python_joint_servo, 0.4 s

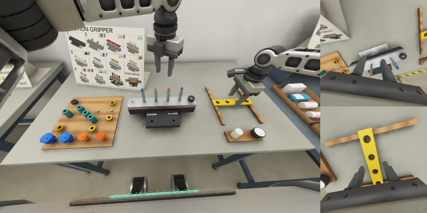R joints 100 66 -115 92 94 -73 -65, 447 -387 38, 0 0 -100, 100 0 0, 54. L joints 105 2 -97 67 106 -90 31, 483 -39 181, 0 0 -100, -55 -83 0, 41. Torso joints 388. Base. Head -3 52. Camera 115 -4 425, 61 -3 -79, -5 -100 0
right.servo_j([1.740, 1.150, -2.014, 1.610, 1.633, -1.275, -1.134])
right.gripper.move(0.054)
left.servo_j([1.824, 0.033, -1.696, 1.167, 1.852, -1.562, 0.532])
left.gripper.move(0.041)
torso.move(0.388)
base.move(0.000, 0.000, 0.000)
head.move(-0.053, 0.909)

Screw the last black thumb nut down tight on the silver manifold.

left.servo_j([1.820, 0.225, -1.733, 1.152, 1.834, -1.577, 0.420])
head.move(-0.053, 0.908)
